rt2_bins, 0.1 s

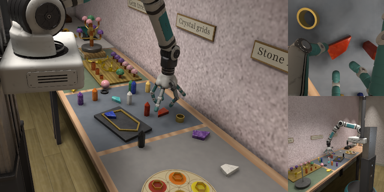R 578 271 865, 0 0 -100, -52 85 0, 59, tips 0 -38 146, 113 -37 129, 22 31 147, -22 30 146, -113 -37 129. Base. Camera 104 -775 1480, 29 84 -46, 95 -30 6

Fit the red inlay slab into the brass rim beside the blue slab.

0 128 128 128 128 128 128 160 128 128 128 128 128 128 128 128 128 128 128 128 128 128 128 128 128 128
